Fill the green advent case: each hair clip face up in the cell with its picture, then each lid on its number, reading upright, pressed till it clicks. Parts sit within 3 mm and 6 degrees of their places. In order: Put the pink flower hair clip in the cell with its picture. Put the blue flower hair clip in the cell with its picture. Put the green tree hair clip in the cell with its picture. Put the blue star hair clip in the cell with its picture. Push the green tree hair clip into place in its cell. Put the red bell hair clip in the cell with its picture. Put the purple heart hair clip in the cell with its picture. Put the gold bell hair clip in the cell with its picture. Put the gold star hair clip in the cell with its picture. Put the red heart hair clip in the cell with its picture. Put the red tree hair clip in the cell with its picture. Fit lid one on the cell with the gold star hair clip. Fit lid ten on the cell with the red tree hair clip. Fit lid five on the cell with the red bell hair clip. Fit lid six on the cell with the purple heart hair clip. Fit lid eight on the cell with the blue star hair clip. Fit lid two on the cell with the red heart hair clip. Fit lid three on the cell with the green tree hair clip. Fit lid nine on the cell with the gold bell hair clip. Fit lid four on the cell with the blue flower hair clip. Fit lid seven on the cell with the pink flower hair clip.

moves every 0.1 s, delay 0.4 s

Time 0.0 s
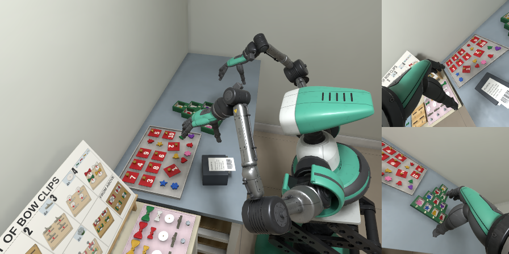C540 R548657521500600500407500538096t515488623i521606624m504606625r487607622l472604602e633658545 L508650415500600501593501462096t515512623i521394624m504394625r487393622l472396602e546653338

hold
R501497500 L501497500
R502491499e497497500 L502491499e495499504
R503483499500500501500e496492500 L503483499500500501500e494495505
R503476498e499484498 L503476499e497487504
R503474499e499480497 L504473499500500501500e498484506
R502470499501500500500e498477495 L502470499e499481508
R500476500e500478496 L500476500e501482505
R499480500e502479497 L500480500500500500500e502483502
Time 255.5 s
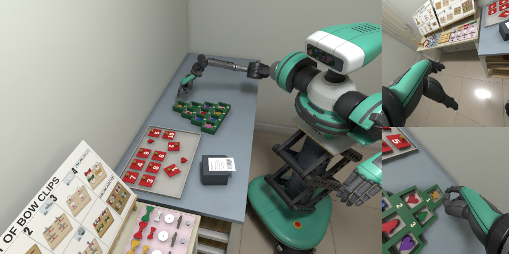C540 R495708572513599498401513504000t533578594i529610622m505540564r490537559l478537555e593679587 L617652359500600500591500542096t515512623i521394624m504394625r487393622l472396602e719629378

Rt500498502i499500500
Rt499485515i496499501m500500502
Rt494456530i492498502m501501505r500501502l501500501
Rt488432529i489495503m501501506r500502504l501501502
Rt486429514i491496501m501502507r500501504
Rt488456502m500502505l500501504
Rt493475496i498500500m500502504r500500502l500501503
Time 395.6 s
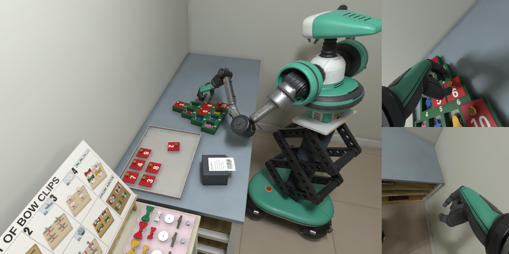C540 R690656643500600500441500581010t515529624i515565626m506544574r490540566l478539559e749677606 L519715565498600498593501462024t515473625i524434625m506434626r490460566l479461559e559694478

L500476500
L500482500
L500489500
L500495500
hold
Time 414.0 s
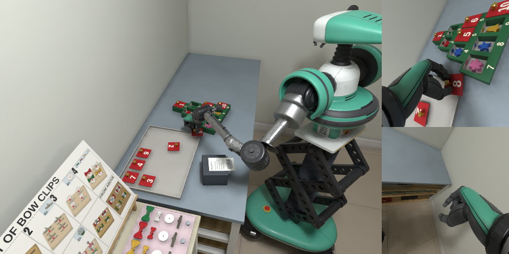C540 R682646604500600500443500582010t515529624i515565626m506544574r490540566l478539559e740667565 L502722505500600500549500413022t515471625i524435625m506434625r490460566l479461560e557674411

Lt500495498i499502499m500501499r500500499l500500499
Lt501490496i499503498m500503498r500500497l501500497
hold
Li499505498m500504498r500500497l501499497
Lr500500497l501500498
Lt501492498l500500498
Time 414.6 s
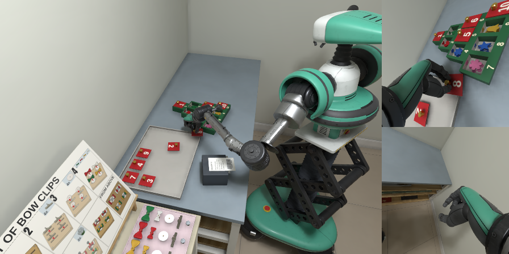C540 R682646604500600500443500582010t515529624i515565626m506544574r490540566l478539559e740667565 L502722505500600500549500413011t515466625i524440625m506440625r490460566l478461559e557674411

Lr500500497l500500498
Li499505499l500500498
L500498500r500499497l500499498
L500495500l500499498
L500488500
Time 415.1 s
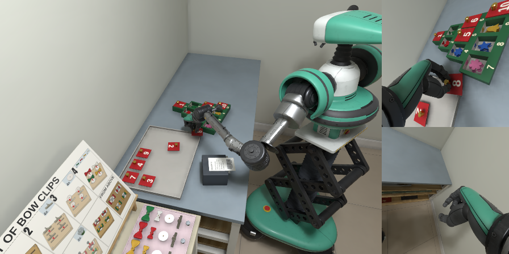C540 R682646604500600500443500582010t515529624i515565626m506544574r490540566l478539559e740667565 L502722505500600500549500413009t515464623i524440625m507440624r490460561l479460555e557674411

L501481500500501500500t501491497m499504499r500499498l500499498
L504473504500504500500
L509470510500508500500
L518473523500511500500i499506498r499498499
L528481535500514500500
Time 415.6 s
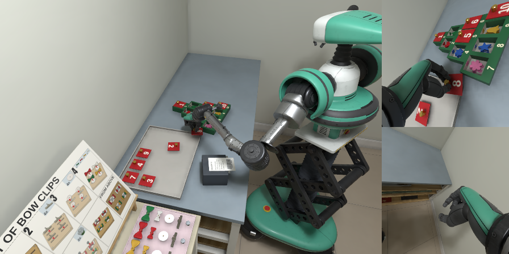C540 R682646604500600500443500582010t515529624i515565626m506544574r490540566l478539559e740667565 L502719505500600500549500413009t515464624i523440625m507440624r490459558l478459552e557673411

L534490542499515500500
L535497543500516500500
L534503541500515500500
L531509538501514500500
L522517527501511500500
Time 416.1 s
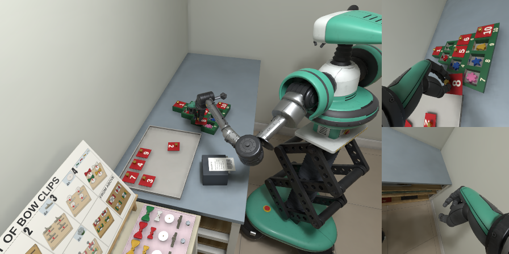C540 R682646604500600500443500582010t515529624i515565626m506544574r490540566l478539559e740667565 L509707514500600500535500406008t515464624i523440625m506441625r490457556l478458551e551668414

L512523515501507500500
L505520505
L502513502
L500507500
hold
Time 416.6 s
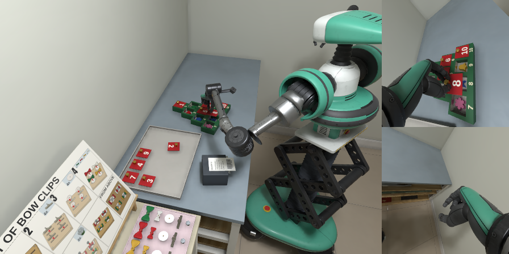C540 R682647604500600500443500582010t515529624i515565626m506544574r490540566l478539559e740667565 L525710533499600499510499401008t515464624i523440625m506441625r489457556l478458551e545672428

Lt500491497
hold
Lt500493498i499505499
L500501499501501500500t500494499i499504499m500503499
L499503499t500496499m500502499
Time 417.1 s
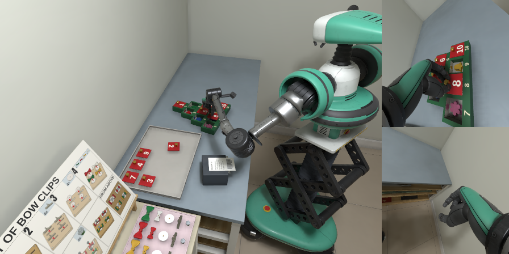C540 R682646604500600500443500582010t515529624i515565626m506544574r490540566l478539559e740667565 L526716534499600499508500400008t515464624i523440625m506441625r489457556l478458551e546675429

L499504499502501500500i500503499r500500501l500500501
L500504500t500496499m501501500r500501502
L500503500l501501502
L500503500t500496499i499502499r500501502
Lt500497499l501501502
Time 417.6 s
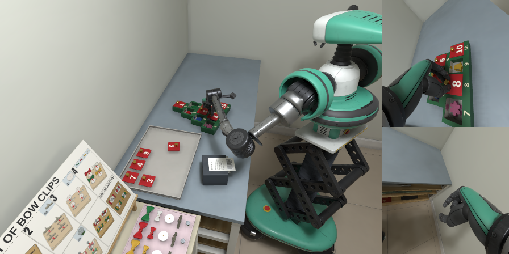C540 R682646604500600500443500582010t515529624i515565626m506544574r490540566l478539559e740667565 L526717534499600500507501400009t515465624i523441625m506441625r489457556l478458551e546675429

L500502499r500500502
hold
L500501500r500500501
hold
L500501500l500500501
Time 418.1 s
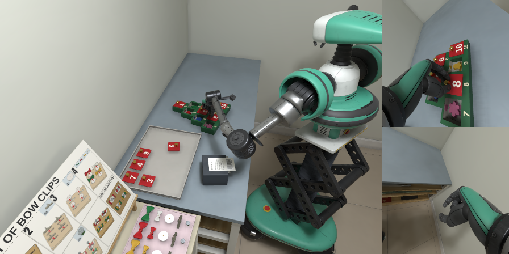C540 R682646604500600500443500582010t515529624i515565626m506544574r490540566l478539559e740667565 L526718534499600502506502400010t514465624i523441625m507440625r490458558l478460553e547675428

L501504499
L501508498
L502511498499500499500
L502514497
L502514497498500499500
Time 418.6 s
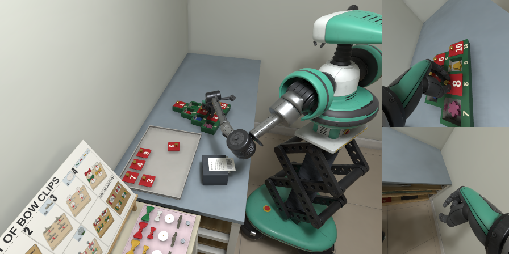C540 R682646604500600500443500582010t515529624i515565626m506544574r490540566l478539559e740667565 L526719534499600502506502400010t514465624i523440625m507440625r490458560l478460554e547675428

hold
hold
L502512498
L501506499500501499500
L500499500500501500500
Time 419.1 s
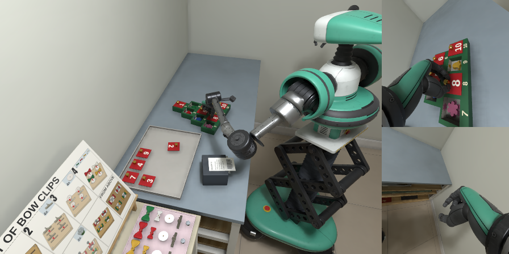C540 R682646604500600500443500582010t515529624i515565626m506544574r490540566l478539559e740667565 L526720534499600502507502400009t514464623i523440625m507439625r490458560l478460555e547675428

L500496501
L500493501501500500500
Lt501496499i500502500m500501499l501500500
hold
hold
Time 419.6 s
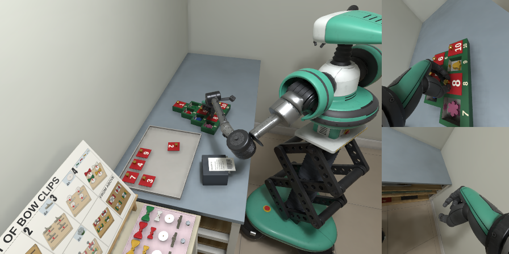C540 R681647604500600500443500582010t515529624i515565626m506544574r490540566l478539559e740667565 L526720534499600501506501400010t514464624i523440625m507439625r490458560l478460555e547675428

hold
Lt500498500i500501500m500501500
Lt499500500i500499500m500500501
Lt500501500m500499500
Lt500502500i500498500m500498500
Lt500502500i500497500m500497500
Lt500503500i500497500m500497500
Lt501505500i500495500m500496500r500500502l500500502
hold
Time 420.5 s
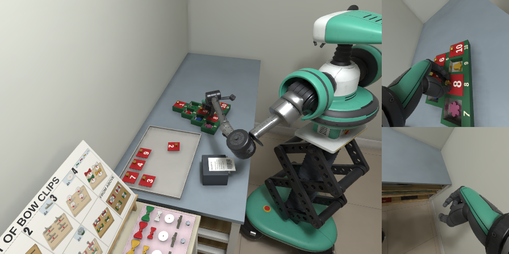C540 R682646604500600500443500582010t515529624i515565626m506544574r490540566l478539559e740667565 L526718534499600502506503400012t514466624i524440626m507439626r490458560l479460555e547675428

hold
Lr500500502l500500502
L500498499t500501500r500500502
L500496499r500500502
L500493500l501500501
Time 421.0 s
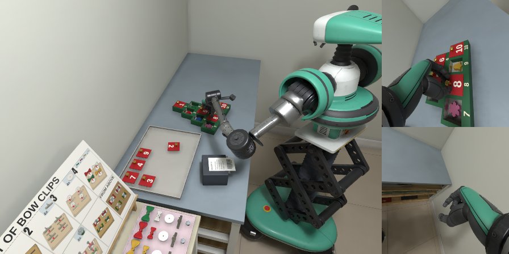C540 R682646604500600500443500582010t515529624i515565626m506544574r490540566l478539559e740667565 L526718534499600502506502400022t515471624i524434626m507434626r490458561l478460556e547675428

L500490500r500501501
L500490500r500501501
Ll500501501
L500498500r500501501
hold
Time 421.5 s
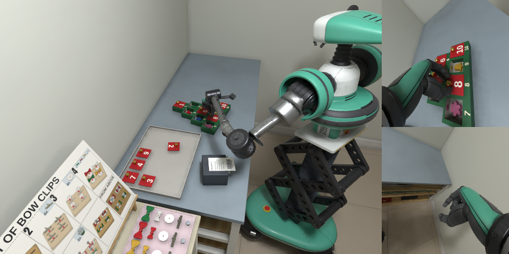C540 R682646604500600500443500582010t515529624i515565626m506544574r490540566l478539559e740667565 L526716534499600503506503400025t515473624i524433626m507433626r490458564l478460558e547674428

hold
L499496498500501500500
L495492494500502500500
L488490486499505500500
L480490477499507500500
L471492468500510500500
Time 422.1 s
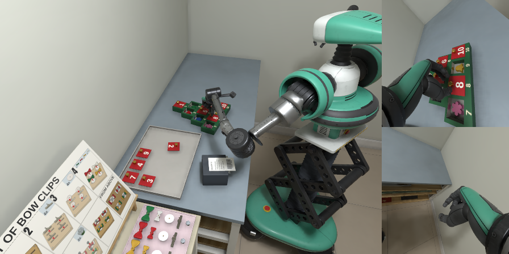C540 R682646604500600500443500582010t515529624i515565626m506544574r490540566l478539559e740667565 L526714534499600502506502400025t515473624i524433626m507433626r490460566l478461559e546673428

L466495462500511500500
L463497459499512500500
L462498458499512500500
L462499457499513500500
L462500457499513500500
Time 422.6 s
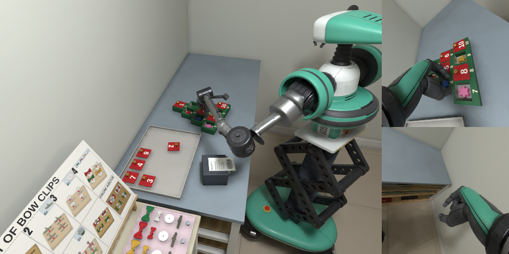C540 R682646604500600500443500582010t515529624i515565626m506544574r490540566l478539559e740667565 L516709523499600502494502400025t515473624i524433626m507433626r490460566l478461559e545667422

L462501457499513500500
L462503458499513500500
L463506459498512501500
L465509462498511501500
L472513469498510500500
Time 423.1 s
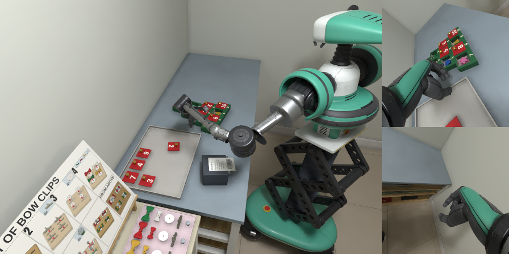C540 R682646604500600500443500582010t515529624i515565626m506544574r490540566l478539559e740667565 L497708501499600502472502404025t515473624i524433626m507433626r490460566l478461559e545662418

L480517478499508500500
L490516488499505501500
L497513496498503501500
L500507500
hold
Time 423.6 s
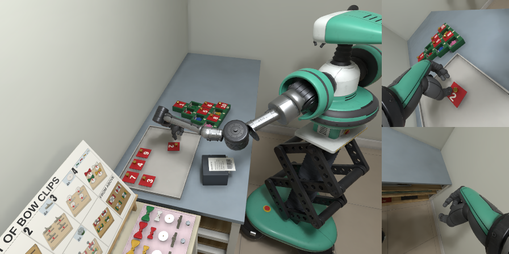C540 R682646604500600500443500582010t515529624i515565626m506544574r490540566l478539559e740667565 L480713482500600501453501412025t515473624i524433626m507433626r490460566l478461559e541662427

hold
hold
L500505500
L501511500500499499500
L501514500
L501513500
